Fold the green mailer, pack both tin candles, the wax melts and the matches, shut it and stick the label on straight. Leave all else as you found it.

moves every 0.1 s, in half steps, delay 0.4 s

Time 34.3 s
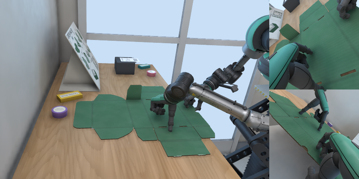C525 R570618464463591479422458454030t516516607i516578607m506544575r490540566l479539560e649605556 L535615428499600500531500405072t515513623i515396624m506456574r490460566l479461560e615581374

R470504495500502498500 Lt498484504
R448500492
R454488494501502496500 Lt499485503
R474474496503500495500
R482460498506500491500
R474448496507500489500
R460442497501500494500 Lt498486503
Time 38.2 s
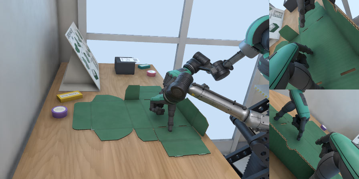C525 R546603467466592480421461452074t513484621i515603625m506544575r490540566l479539560e628598550 L534615428499600500532501405072t516514622i517397624m506456574r490460566l479461560e615581375

R500504527491468504500 Li501512503
R500504527488468506500 Lt498492502
R500504527488468506500
R500506527488466506500
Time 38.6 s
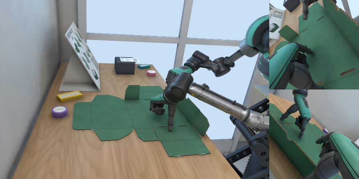C525 R549602471467591474428458445073t515487623i515605624m506544575r490540566l479539560e632596560 L535615428499600500532501405072t516514622i517397624m506456574r490460566l479461560e615581375

R500504527488466506500e499456539 Lt497493501
R500506527489468504500e500472525
R498504524489468504500 L503544495i501512503
R499504522488466506500 Li501512503
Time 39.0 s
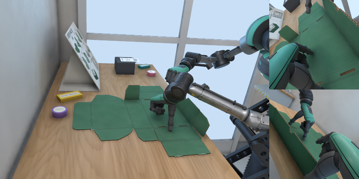C525 R551602477471587460446451432072t515487623i515605624m506544575r490540566l479539560e634587572 L535615428499600501531501405072t516514622i516397625m506456574r490460566l479461560e615581375

R491500521488470506500
R471500518
R450500511498490500500
R438500500498486500500
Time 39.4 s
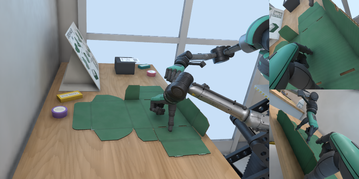C525 R552602482478583448464444425072t515487623i515605624m506544575r490540566l479539560e634582577 L535615428499600500531500405072t515514622i516397624m506456574r490460566l479461560e615581375

R435498487496476501500
R441500472496466501500
R450498458494460501500
R462500444494460499500t499501500
